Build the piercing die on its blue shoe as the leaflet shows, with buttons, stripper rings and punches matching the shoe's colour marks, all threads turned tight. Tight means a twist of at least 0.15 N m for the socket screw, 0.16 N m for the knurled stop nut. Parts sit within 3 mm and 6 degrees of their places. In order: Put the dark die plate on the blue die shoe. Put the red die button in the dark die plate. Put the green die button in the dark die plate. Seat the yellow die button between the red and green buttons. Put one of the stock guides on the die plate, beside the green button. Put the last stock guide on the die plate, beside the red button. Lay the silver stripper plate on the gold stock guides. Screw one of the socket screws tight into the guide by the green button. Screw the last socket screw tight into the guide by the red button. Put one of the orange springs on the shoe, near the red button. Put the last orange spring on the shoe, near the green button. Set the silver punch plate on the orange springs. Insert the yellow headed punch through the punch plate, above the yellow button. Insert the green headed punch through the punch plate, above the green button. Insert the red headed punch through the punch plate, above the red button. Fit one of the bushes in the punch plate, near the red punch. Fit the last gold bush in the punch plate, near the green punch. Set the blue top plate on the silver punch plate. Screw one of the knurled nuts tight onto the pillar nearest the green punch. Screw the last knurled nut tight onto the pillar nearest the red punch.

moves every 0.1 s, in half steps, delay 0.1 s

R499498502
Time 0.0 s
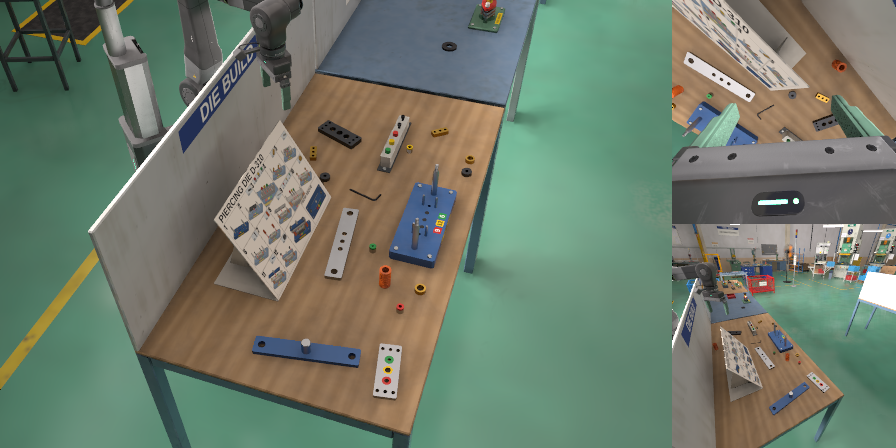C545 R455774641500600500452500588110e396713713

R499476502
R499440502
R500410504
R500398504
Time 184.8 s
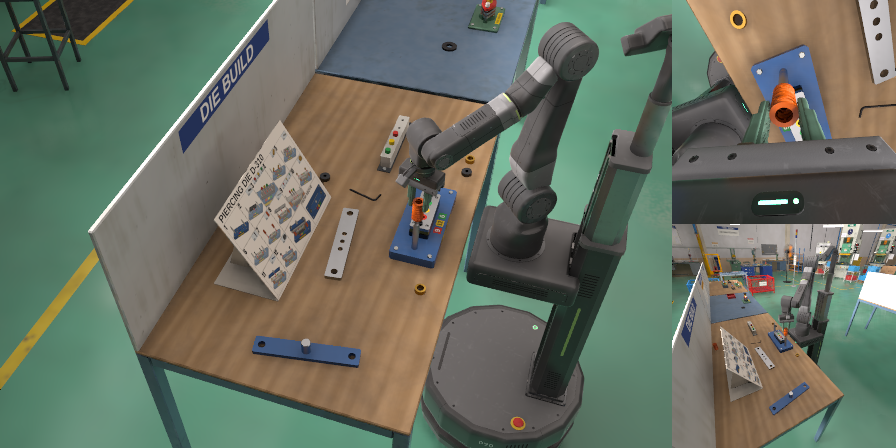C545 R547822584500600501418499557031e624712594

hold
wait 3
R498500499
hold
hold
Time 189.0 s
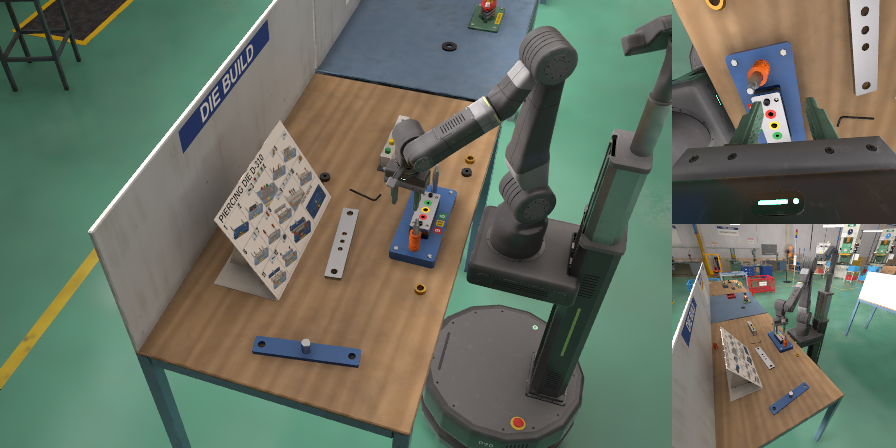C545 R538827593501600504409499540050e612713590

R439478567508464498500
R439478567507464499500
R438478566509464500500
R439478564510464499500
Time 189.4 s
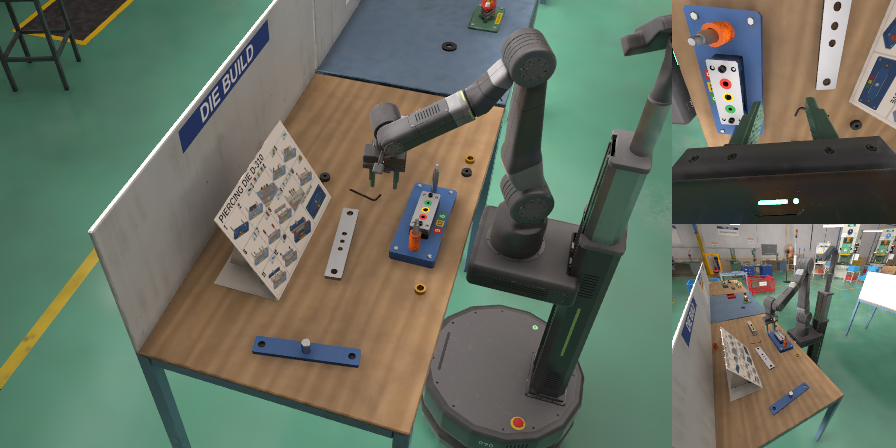C545 R524822607501600510401499514050e602714591

R439478564510464499500
R439478564509464500500
R439478564508464502500
R439478564508464502500
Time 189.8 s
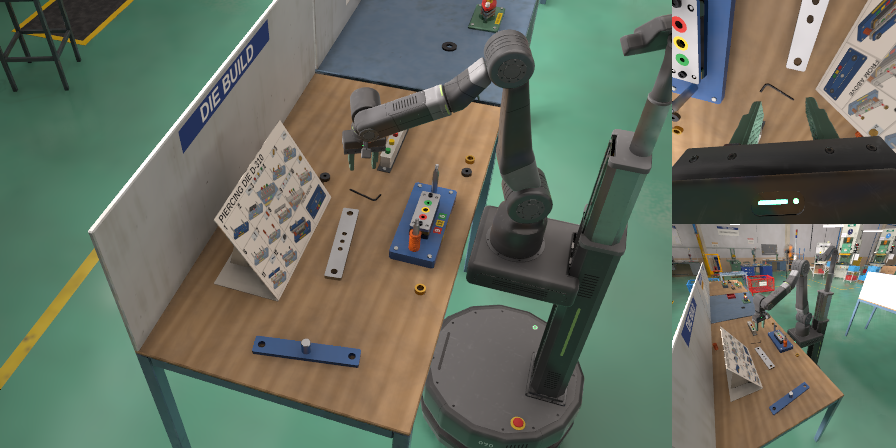C545 R509817623497599516401500483050e590717594

R438478566510464503500
R437476563510464503500
R437476563507464504500
R437476563507464504500
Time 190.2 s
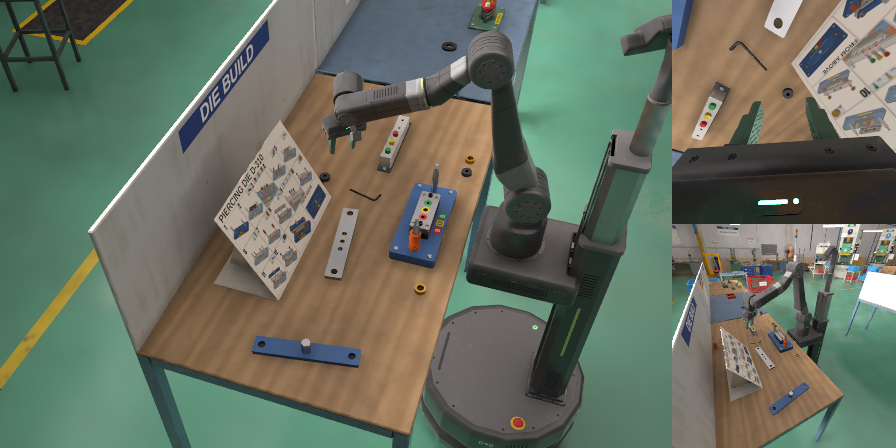C545 R494812637490597520410500457050e581720598

R439476564509464505500
R438476561508464507500
R438476561506464506500
R438476561506464506500
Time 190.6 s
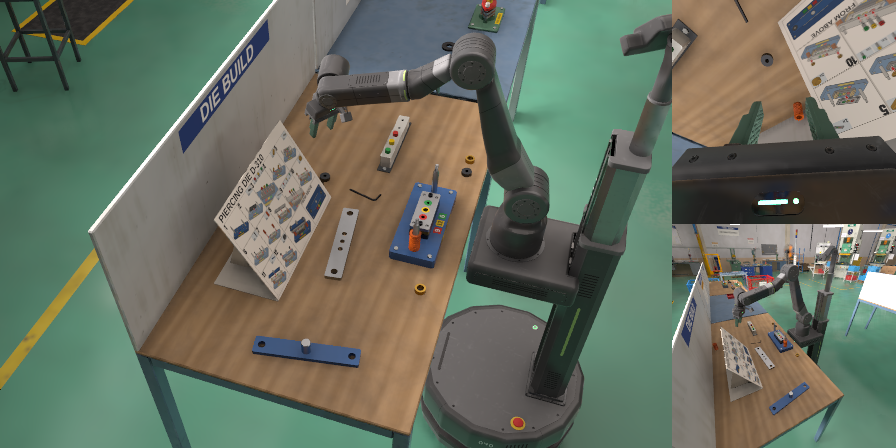C545 R482808650482596521423500436050e574723602

R438478561508464507500
R438484561507464508500
R436494560505464507500
R437514559503464506500
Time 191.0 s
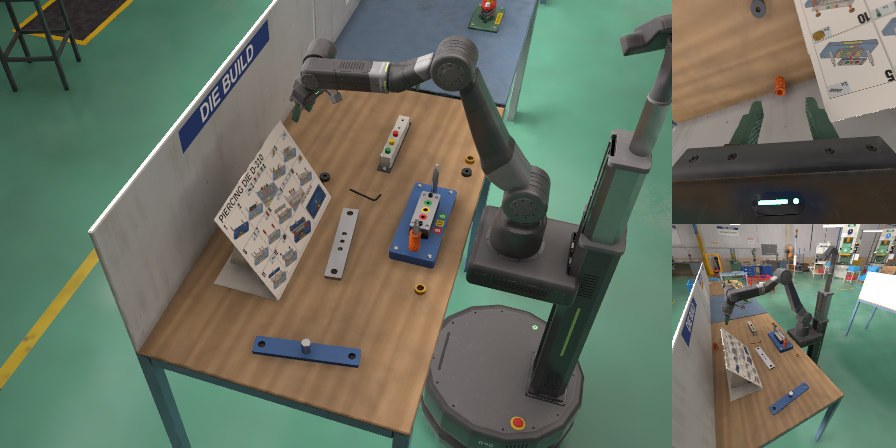C545 R466804665471594518446500416050e563731611

R440540558505464507500
R442556557505466507500
R443562553502468508500
R452572544502472508500
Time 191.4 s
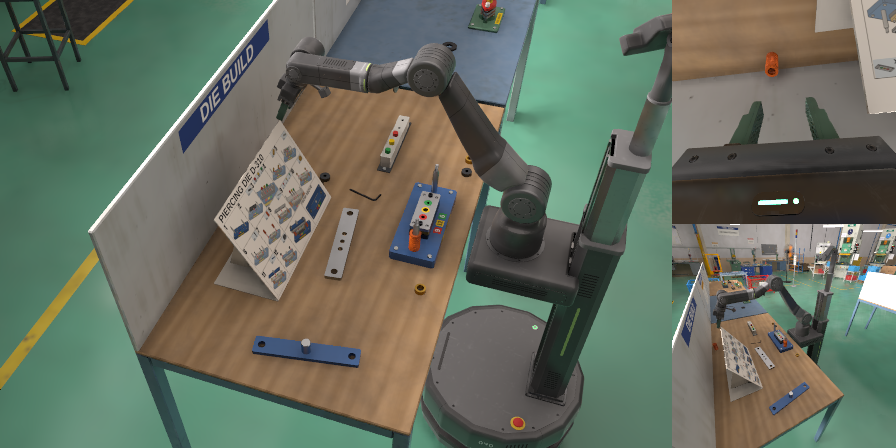C545 R452815678463592512470500405050e551743621

R465586533502478505500
R472592525502484504500
R473594524502486504500
R477588521500486504500
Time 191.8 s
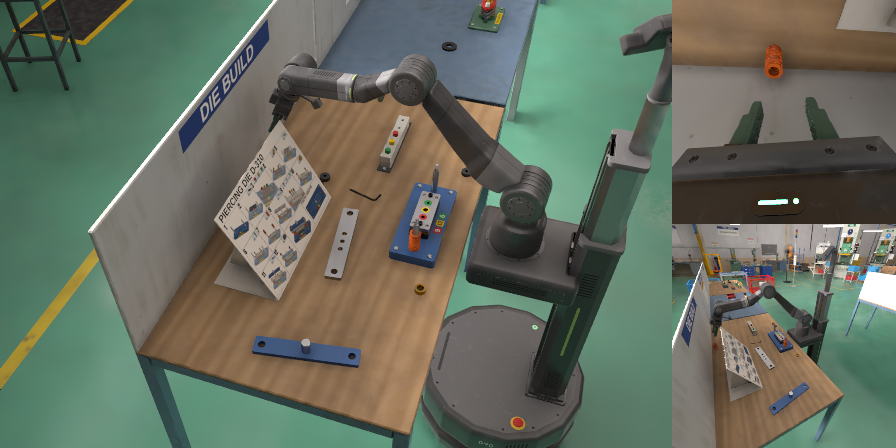C545 R445835684459591507484501401050e542756629

R481578517500488504500
R485560514501490503500
R490542510501494503500
R494524506501496503500
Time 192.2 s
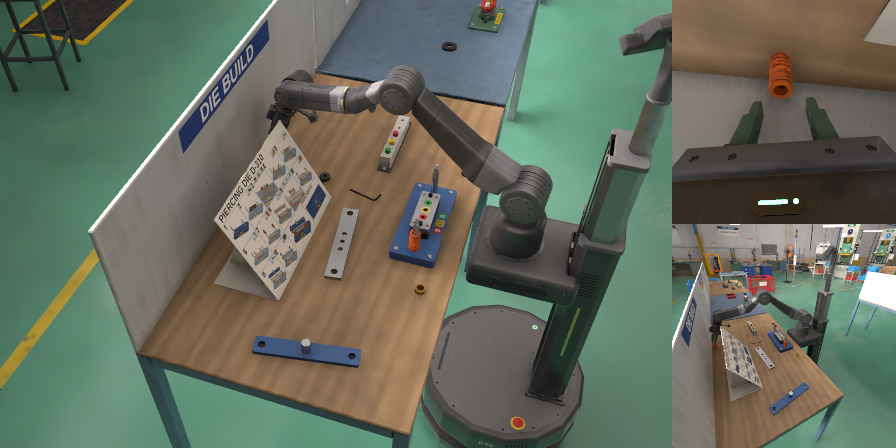C545 R441849688457590504491500400050e538764633

R500510500
hold
hold
hold
hold
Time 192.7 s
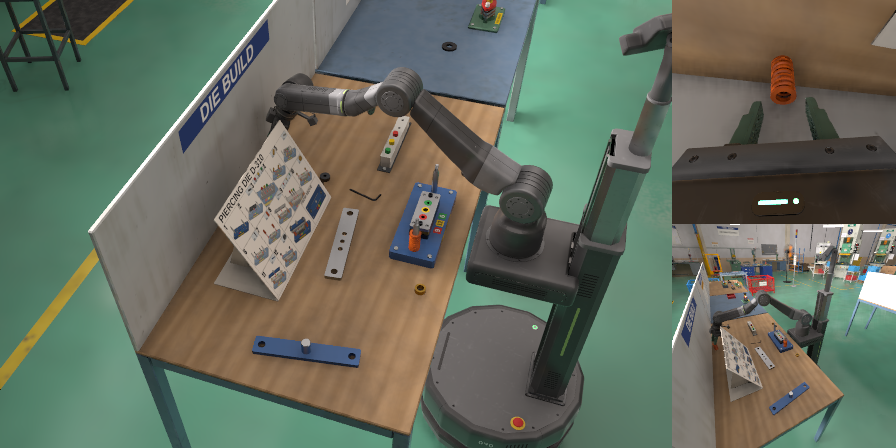C545 R440851688456590504492500400050e537766634

hold
R504496498
hold
R502496497
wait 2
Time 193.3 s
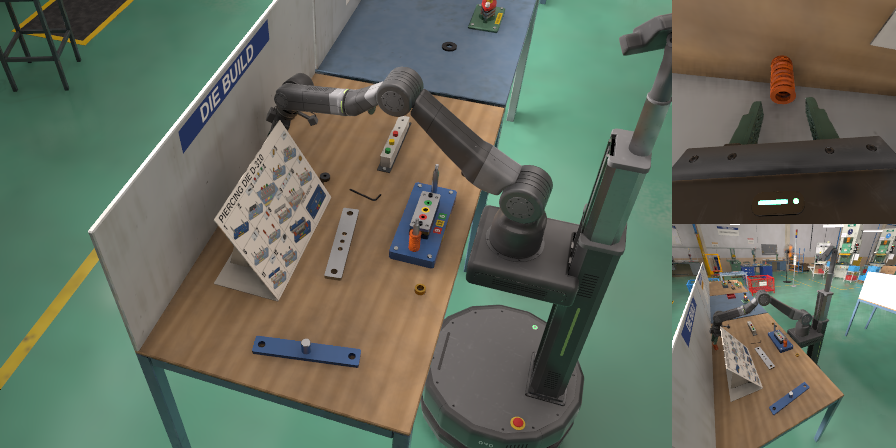C545 R441851688456590504492500400050e537766633

R502518501
R502534501
R502534501
R503520499
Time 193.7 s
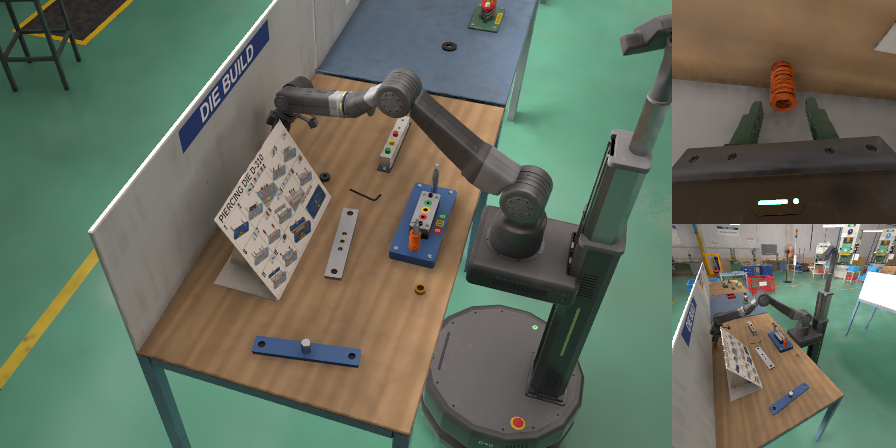C545 R441855688456590504492500400050e536767634

R503508499
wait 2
R501498498500500500460
R501498498500500500460
R501498498500500500460
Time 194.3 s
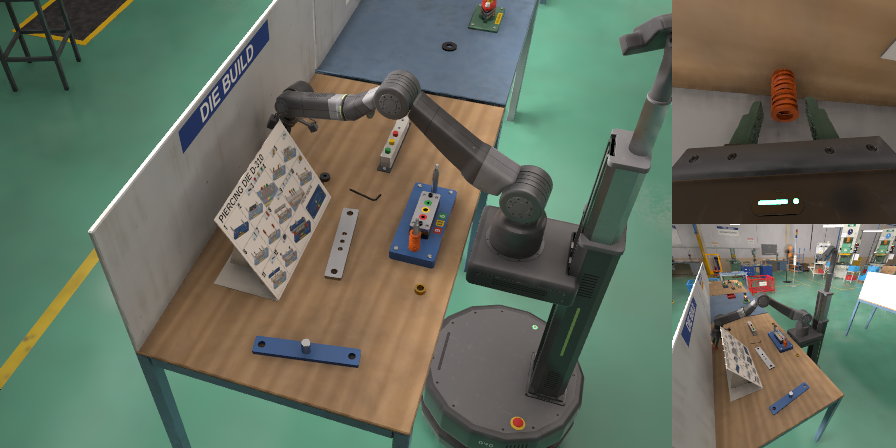C545 R441858688456590504492500400050e535769634

hold
hold
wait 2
R503498499500500500465
hold
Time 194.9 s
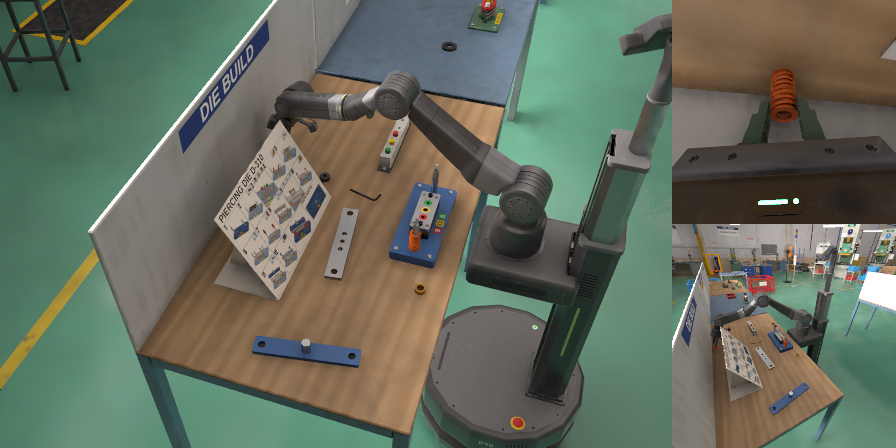C545 R441858688456590504492500400031e535769634

hold
R501490498
R501476498
R516460493
R545452482
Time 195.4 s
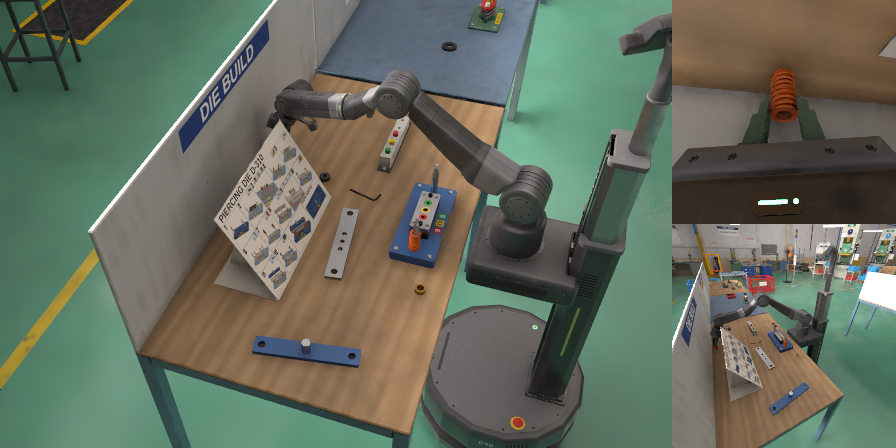C545 R441855688456590504492500400031e537766634

R570454470
R584464465
R591472462
R593474461
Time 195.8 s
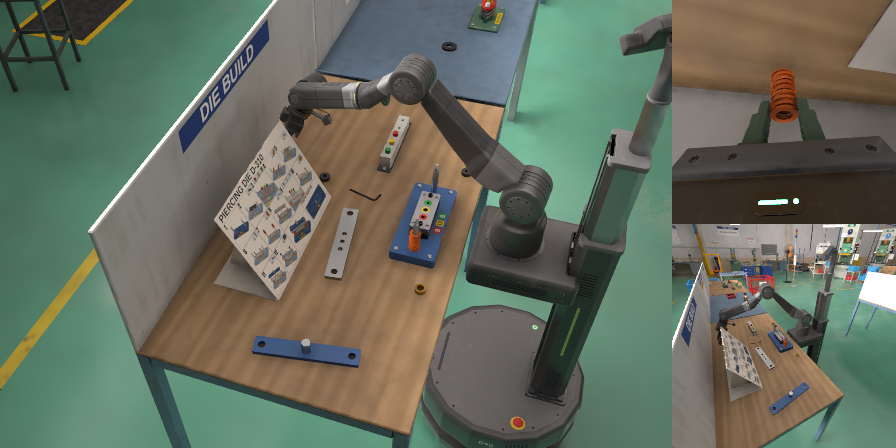C545 R456846682456589504492500400031e549748628

R593474461
R592474463
R591474462
R591474462
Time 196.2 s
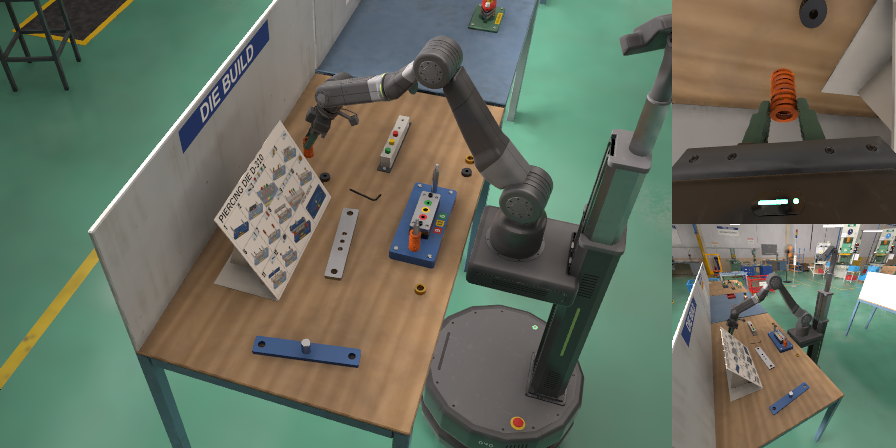C545 R476841674456590504492500400031e563733622

R592474463
R592474463
R593474461
R591474462
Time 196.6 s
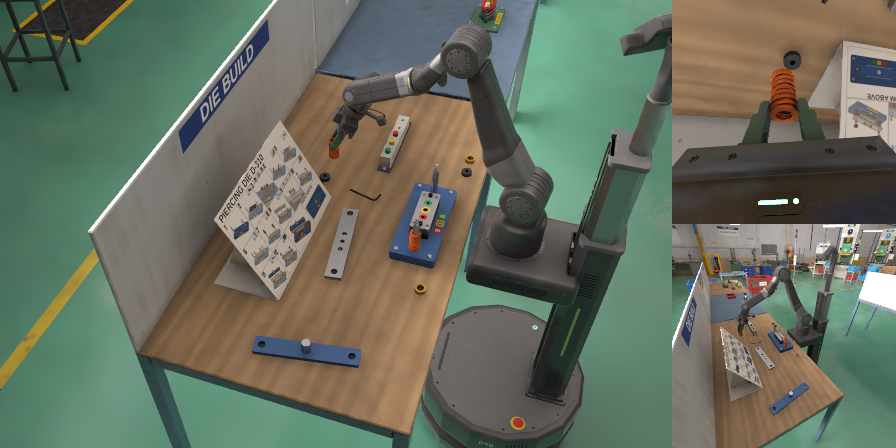C545 R496836666456590504492500400031e579723615

R591474462
R592474463
R592474463
R592474463
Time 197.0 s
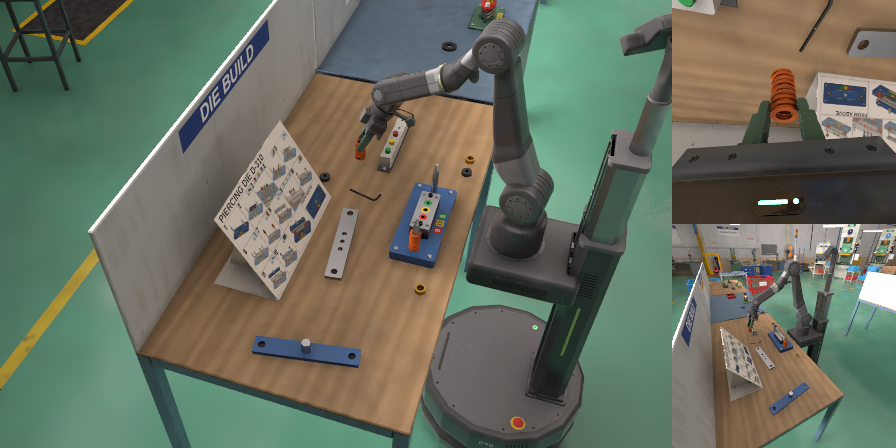C545 R514831659456590504492500400031e592717609

R591474462
R591474462
R592474463
R592474463
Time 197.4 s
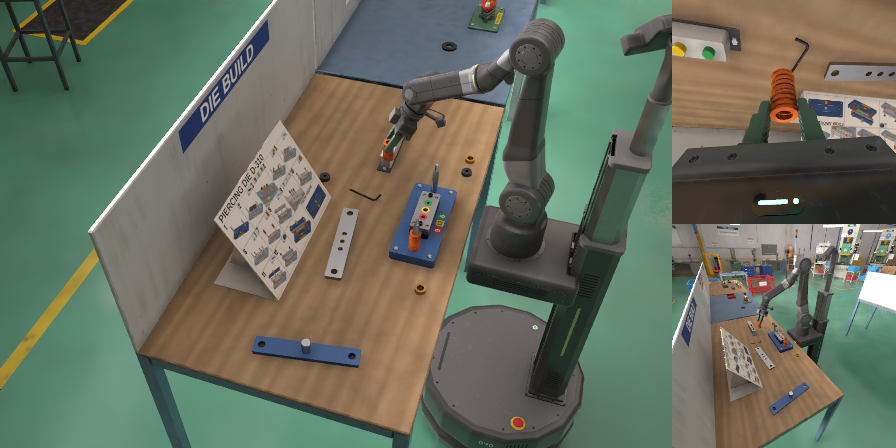C545 R534825650456590504492500400031e611713598

R591476462
R588476462
R563482474
R526492490
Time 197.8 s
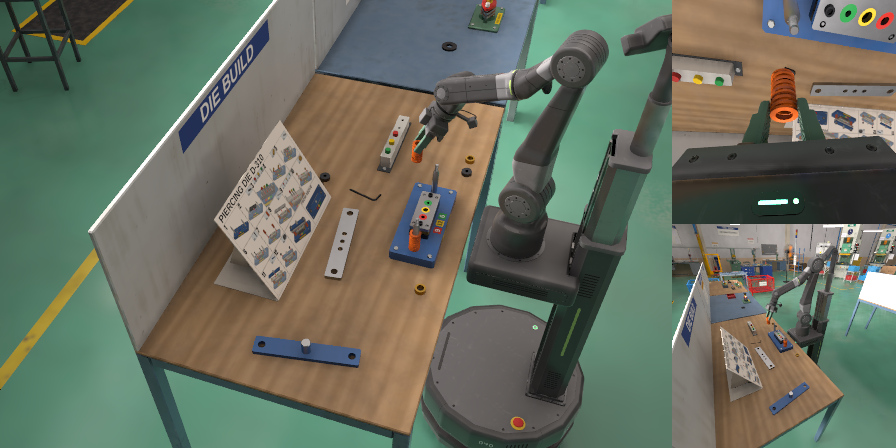C545 R556820641455589504492500400031e634714582

hold
hold
hold
hold
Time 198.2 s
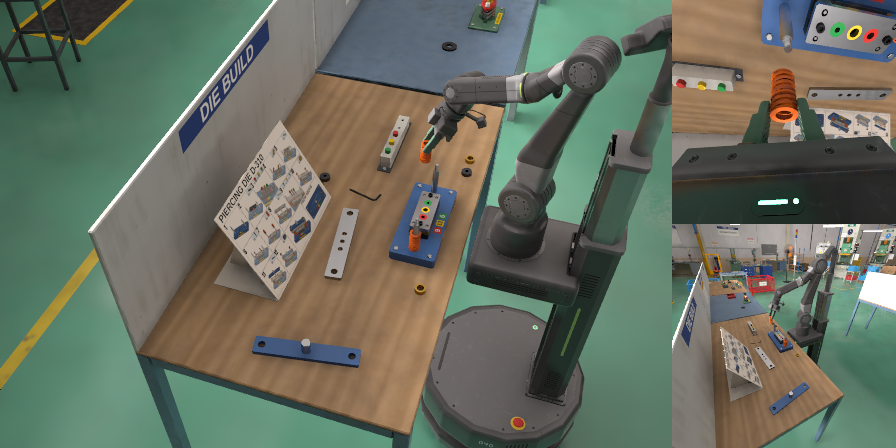C545 R557819641456590504492500400031e635714582

R497500501
hold
hold
hold
R499500497500486500500
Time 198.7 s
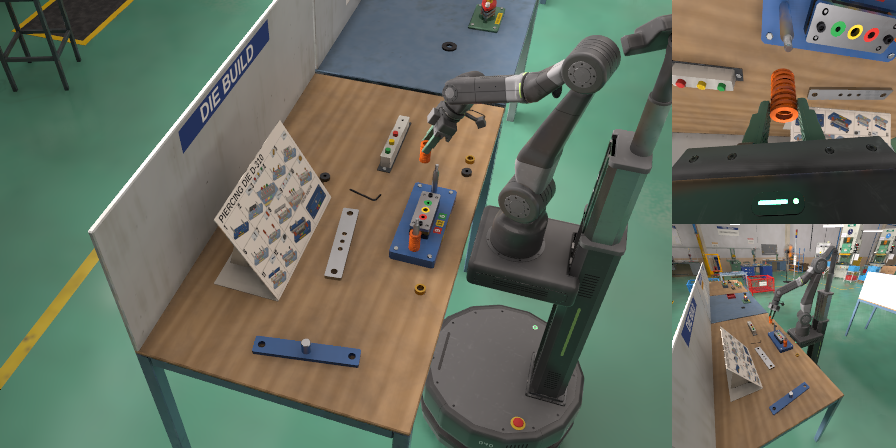C545 R557819641456590504492500400031e634714582

R499500497500470500500
R502500497500466500500
R506500494500466500500
R511500493500466500500
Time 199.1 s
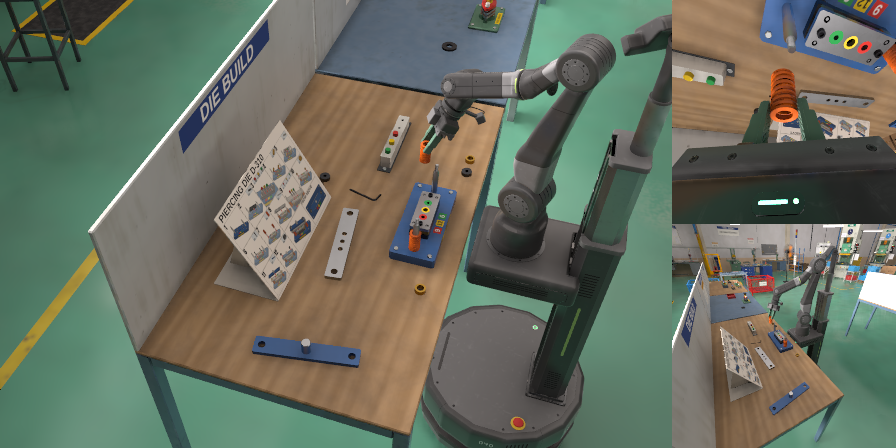C545 R557820640456590495513500401031e630713584

R516500493501464498500
R517500494501464498500
R518502492500466500500
R520502493500466500500
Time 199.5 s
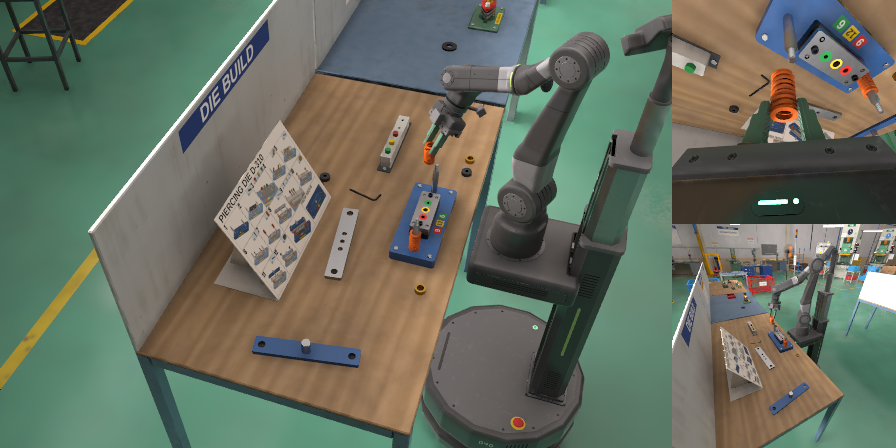C545 R561820639460590484539500408031e627713586

R520502493500466500500
R518502492500466500500
R516502493501468498500
R509500496501480498500
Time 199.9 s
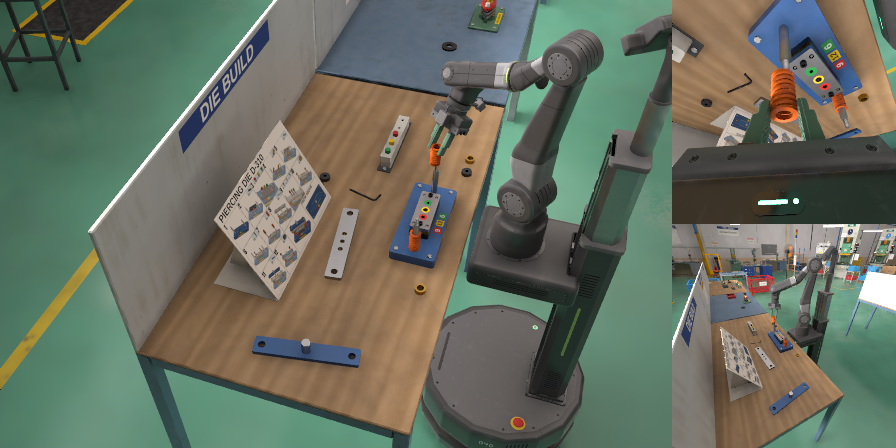C545 R565820637464590475559501419031e625712587

hold
hold
hold
hold
R500504500
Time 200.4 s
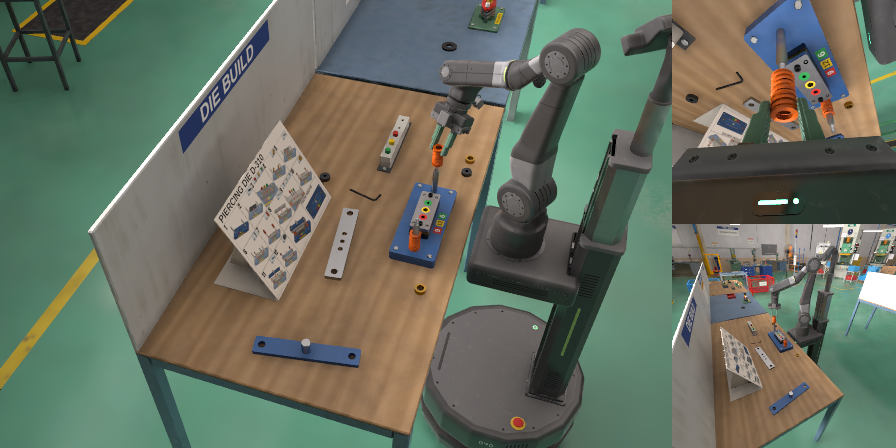C545 R566820637467590472566500424031e624712588

R502508501
R500514500
R500522500
R500532500
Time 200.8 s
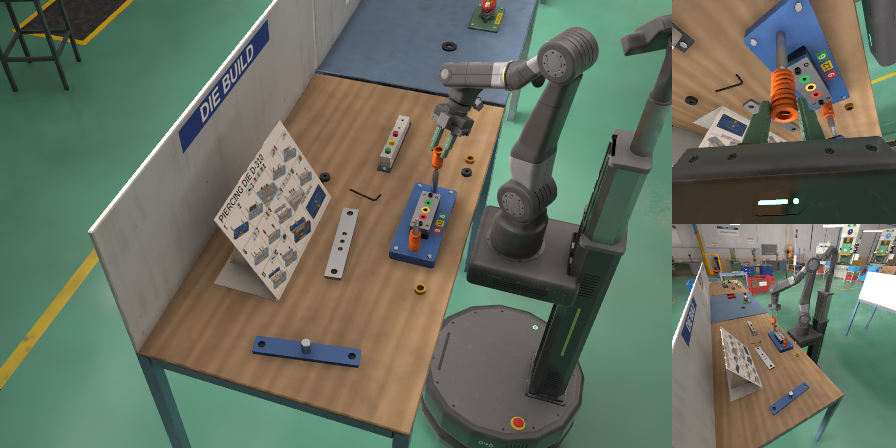C545 R566824637467590472566500424031e622712590

R500542500
R500554500
R500562500
R500566500
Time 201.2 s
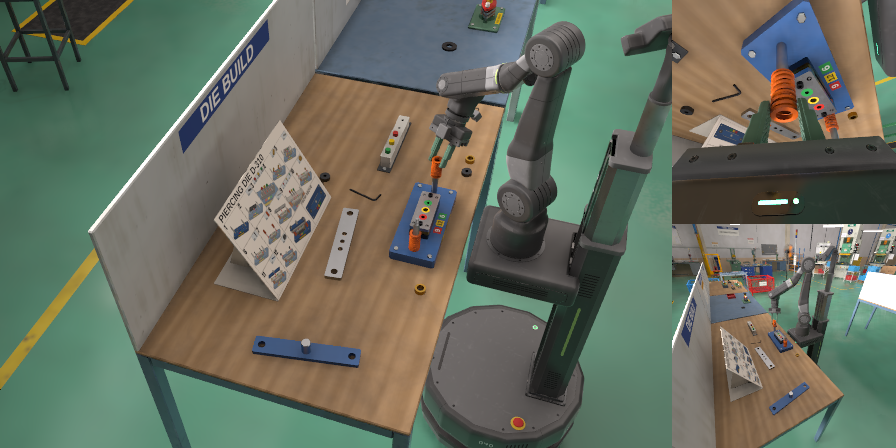C545 R566833637467590472565500424031e617712596

R500564500500500500500
R500556500
R500544500
R501530498
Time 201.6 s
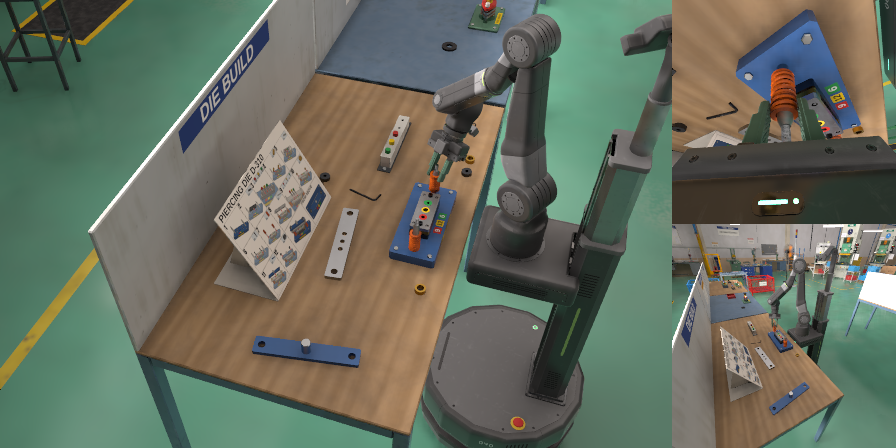C545 R566848637467590472566500425031e605715610

R501520498
R501510498
hold
R500502500
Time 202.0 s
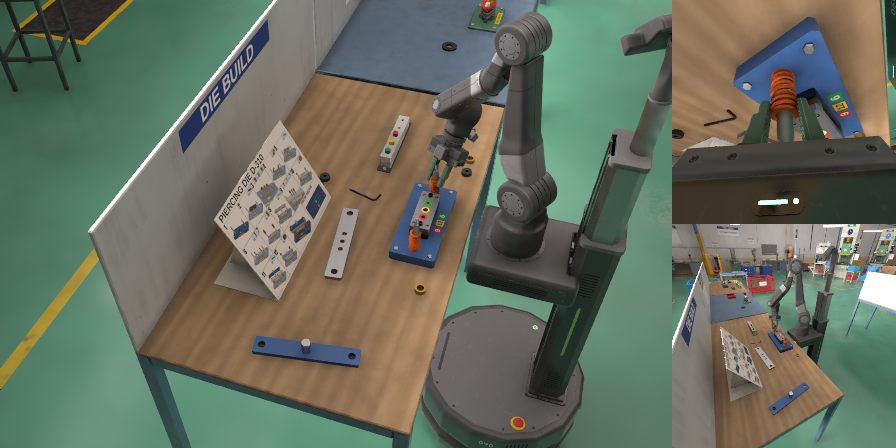C545 R566850637467590472566500425031e603715612

hold
R500502500500500500513
hold
R500502500501500498500
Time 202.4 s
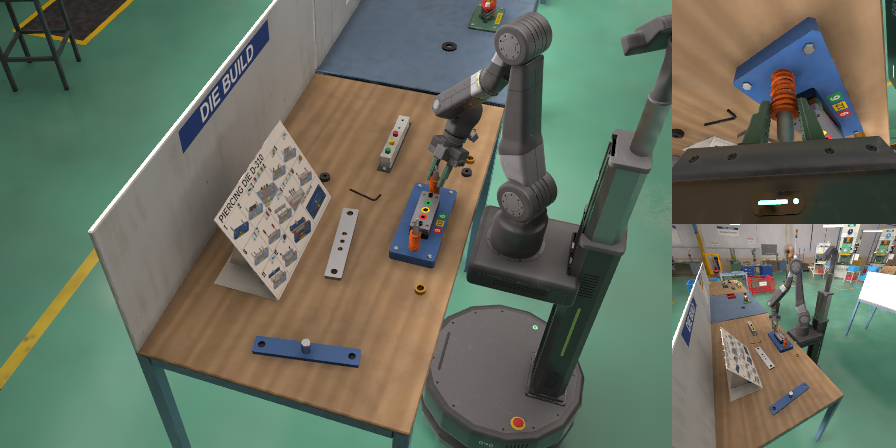C545 R566851637467590471566500425043e603716613

hold
R499496497
R499486497
R501474498
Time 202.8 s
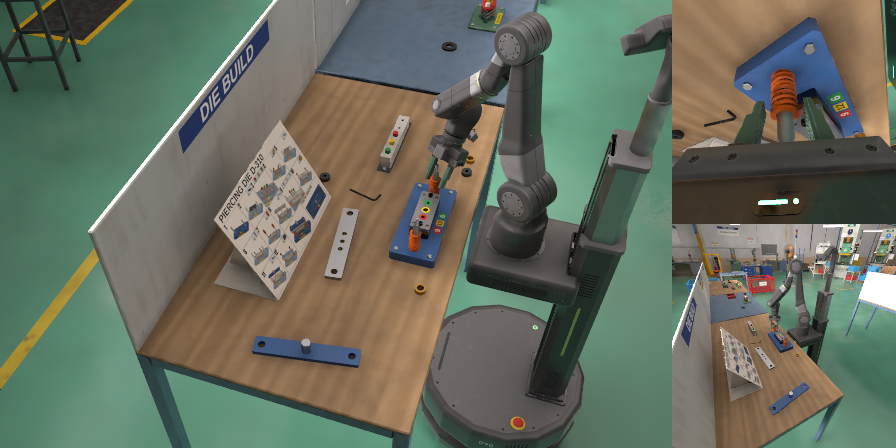C545 R566850637467590472566500425044e604715611

R501462498
R498456496500498500524
R477456484504494498500
R452464471506488494500
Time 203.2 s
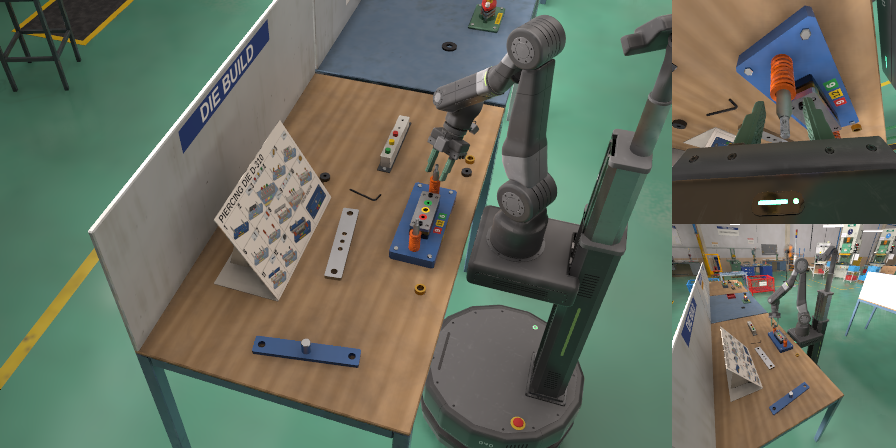C545 R565842637468590472566500425045e609714605

R433492455508482491500
R423520450510480490500
R418532449512478491500
R418534449512478491500
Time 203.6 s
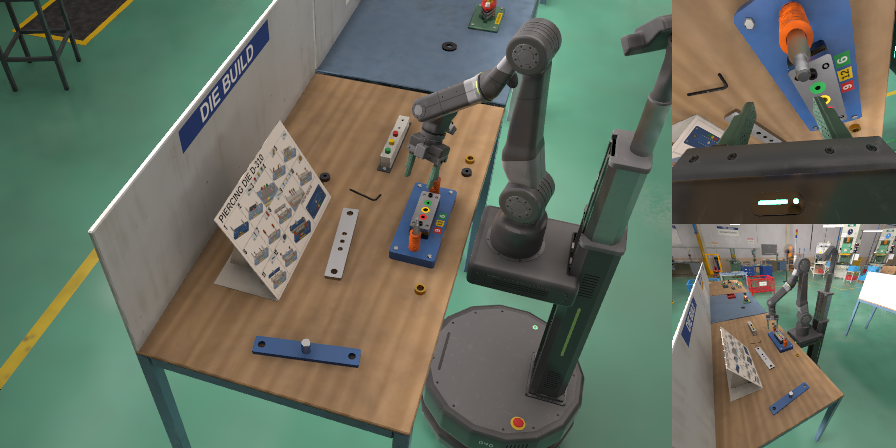C545 R550842627478594475576500435068e607713601

R418534449511478493500
R418534449511478493500
R420534450513480493500
R420532450513480493500
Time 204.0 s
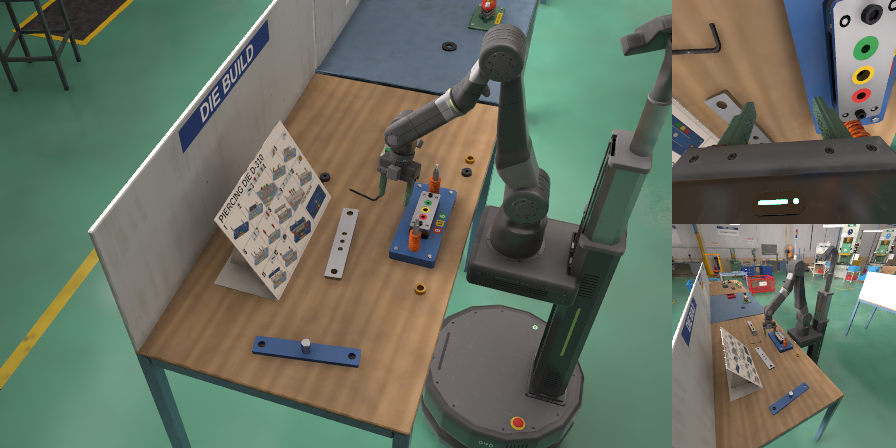C545 R532849616489598481586500449068e590717600

R420532450513478493500
R419532452515478494500
R419532452514478496500
R421530453514478496500
